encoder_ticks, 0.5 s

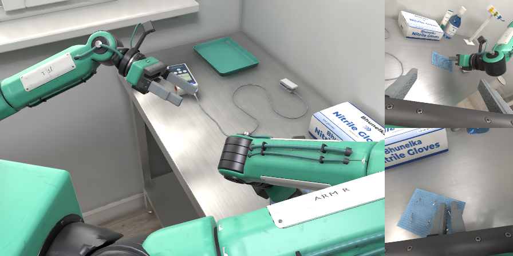R joints -48 114 26 135 46 -88 -50, 464 -464 37, 37 -60 -71, -85 -53 0, 8. L joints 68 11 -61 86 -71 55 -19, 570 -189 179, -19 -92 -34, -92 5 40, 110. Torso joints 526. Camera -127 -374 696, 74 18 -65, 22 -98 -1
1500,3347,2340,3580,2571,1049,1480,8,2818,2174,1359,3028,1237,2676,1833,110,526

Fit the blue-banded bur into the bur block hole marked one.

1491,3350,2338,3578,2564,1053,1488,28,2818,2174,1359,3029,1237,2676,1834,110,526
